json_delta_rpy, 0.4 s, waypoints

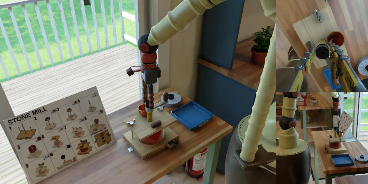R 342 447 238, 0 1 -100, 100 -2 0, 40. Camera -508 666 892, 81 -16 -56, -23 -97 -5

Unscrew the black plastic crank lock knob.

{"arm": {"position": {"x": 0.4, "y": 0.1, "z": -0.3}, "grip": 0.15}}
